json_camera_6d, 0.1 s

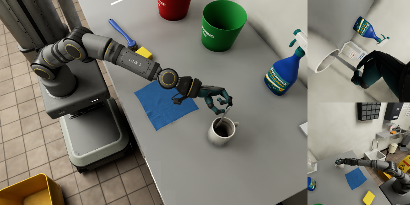R 236 27 744, 56 80 -20, 82 -51 26, 3, tips 15 27 91, 15 48 92, 5 37 54. Camera 842, -2 -48 -88
{"arm": {"position": [0.236, 0.027, 0.744], "rotation": [-0.108, 0.315, 0.943, 0.821, -0.507, 0.263], "gripper": 0.003, "thumb": [0.015, 0.027, 0.091], "index": [0.015, 0.048, 0.092], "middle": [0.005, 0.037, 0.054]}}

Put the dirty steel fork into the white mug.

{"arm": {"position": [0.220, 0.035, 0.766], "rotation": [-0.097, 0.321, 0.942, 0.827, -0.501, 0.255], "gripper": 0.001, "thumb": [0.015, 0.031, 0.089], "index": [0.016, 0.043, 0.090], "middle": [0.005, 0.037, 0.054]}}
